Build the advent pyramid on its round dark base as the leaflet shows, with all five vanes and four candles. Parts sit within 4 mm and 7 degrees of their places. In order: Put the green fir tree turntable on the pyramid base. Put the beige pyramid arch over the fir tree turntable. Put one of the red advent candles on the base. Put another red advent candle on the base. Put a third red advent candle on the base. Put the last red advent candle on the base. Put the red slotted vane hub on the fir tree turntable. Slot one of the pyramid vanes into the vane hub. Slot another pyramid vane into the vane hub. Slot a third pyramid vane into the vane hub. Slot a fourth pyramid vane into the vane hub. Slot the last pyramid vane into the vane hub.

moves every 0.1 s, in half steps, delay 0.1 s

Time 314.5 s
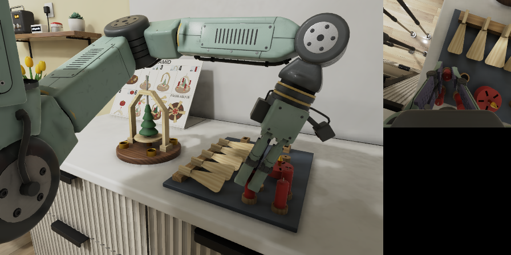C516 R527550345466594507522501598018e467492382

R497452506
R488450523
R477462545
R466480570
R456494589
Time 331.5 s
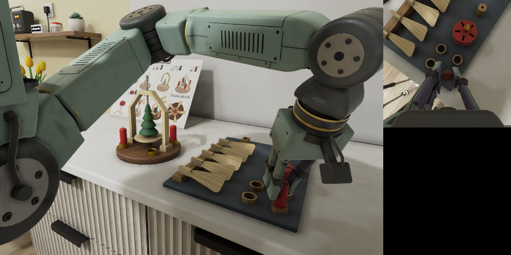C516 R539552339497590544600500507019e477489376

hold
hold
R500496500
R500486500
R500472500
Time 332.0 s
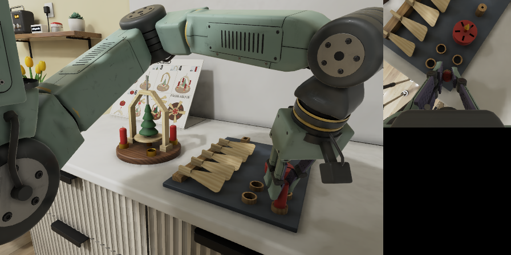C516 R539552339497590544600500507018e477489376

R498456501
R487450510
R469454522
R448470541
R426486556
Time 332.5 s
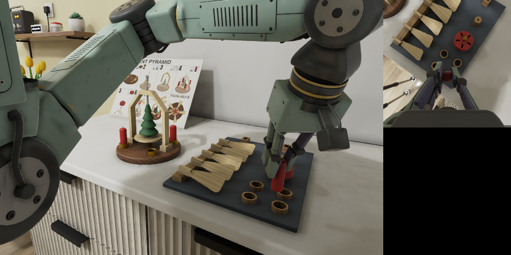C516 R536541341498590544600500506018e471485376

R411500566
R406504569
R408504568
R408504568e381546521
R408504568e370532502
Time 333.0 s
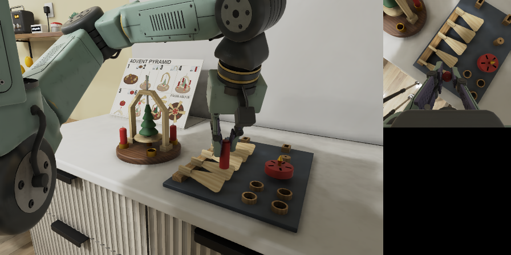C516 R511540360498590543600499506018e436493386

R405506572e358520481
R408504568e359510463
R404504570e361518453
R409504570e371516442
R418508567e389516439
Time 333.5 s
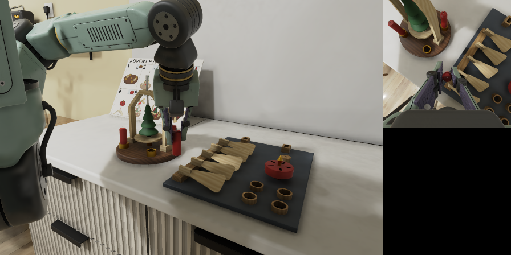C516 R486541379498590543600500506018e399499376

R434510563e418526452
R454514553
R475516544
R491512528
R499506514
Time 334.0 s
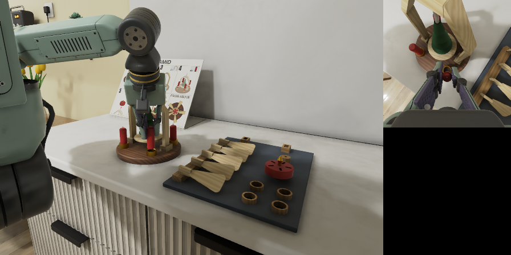C516 R473545393497590543600500506018e385505369

hold
hold
hold
R502502499
R503506501
R501512502
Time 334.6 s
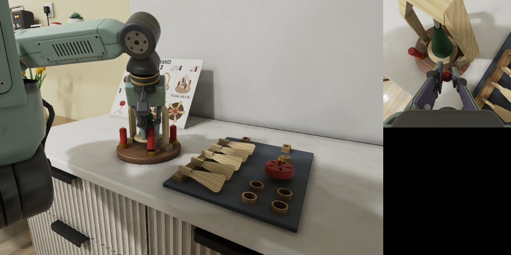C516 R473545394497590544600500507018e386505369

R500518500
R499524498
R500522500
R500514500
hold
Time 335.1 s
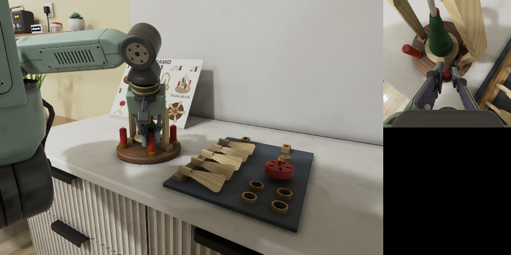C516 R473550394497590544600500507018e385507370

hold
R500504500497500499512
hold
R500504500
hold
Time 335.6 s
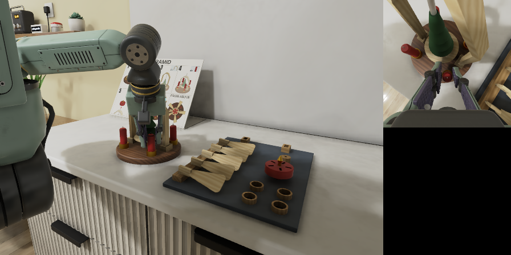C516 R473551394497590543600500507030e385508370

hold
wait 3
R501492497500500500520
R502482495
R501466490
R504456486
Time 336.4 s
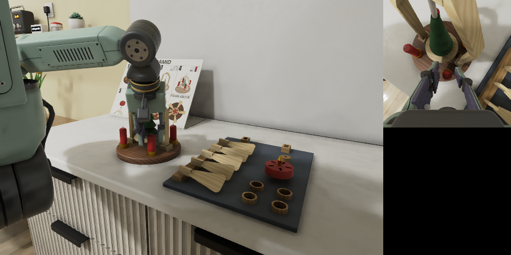C516 R473547393498590543600500507043e386506369

R520452482
R540462477
R568478473498502501500
R591492469498504501500
R603502467498504501500
